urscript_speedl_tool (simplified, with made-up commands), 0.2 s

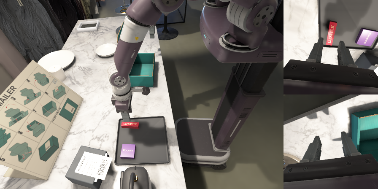R 25 504 992, 0 100 1, -12 1 -99, 51. L -108 568 423, 0 100 0, -9 0 -100, 38. Base. Camera 663, -6 73 69, 100 8 0

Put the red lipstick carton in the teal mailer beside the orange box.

right: speedl(in_tool([0.000, 0.000, 0.000, 0.00, 0.00, 0.00]), a=5)
right: rq_move(117)
left: speedl(in_tool([0.000, 0.003, 0.117, 0.00, 0.01, 0.04]), a=5)
left: rq_move(152)
set_base([0.000, 0.000, 0.00])
